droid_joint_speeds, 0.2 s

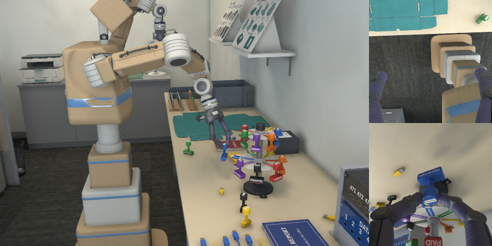R joints 110 20 -124 96 -74 -7 122, 477 -298 148, 29 -31 -91, 75 66 1, 18, tips 0 -17 146, 0 17 147. L joints 164 33 -117 120 -76 59 -100, 265 250 412, 0 0 -100, 0 -100 0, 126, tips 0 75 146, 0 -74 147. Torso joints 489. Base. Camera 218 -1570 635, 8 95 -29, 100 -9 -3

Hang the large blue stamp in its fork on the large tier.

[0.04, 0.01, -0.10, -0.30, -0.10, 0.20, 0.16, 0.97, 0.000, 0.000, 0.000, 0.000, 0.000, 0.000, 0.00, 0.00, 0.00, 0.00, 0.00, 0.00, 0.00, 0.00, 0.000, 0.000, 0.000, 0.000, 0.000, 0.000, -0.001, 0.000, 0.000, 0.00]
